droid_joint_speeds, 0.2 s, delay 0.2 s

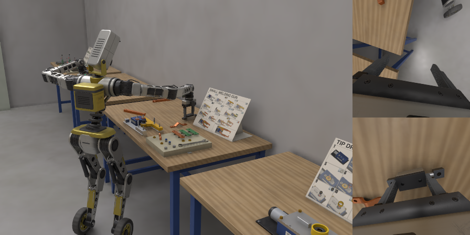R joints 73 53 -74 52 -99 86 -67, 527 -475 891, 0 0 -100, 91 -42 0, 72. L joints 101 78 -86 100 -80 90 -105, 434 383 1060, 19 -17 -97, -76 60 -26, 110. Torso joints 421. Base. Camera -1838 -1354 1664, 88 37 -30, 39 -92 0

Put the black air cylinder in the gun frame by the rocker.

[0.13, 0.18, 0.02, 0.60, 0.00, 0.25, 0.33, 0.44, 0.00, 0.01, 0.00, 0.00, 0.00, 0.00, -0.01, 0.00, 0.000, 0.000, 0.000, 0.00]
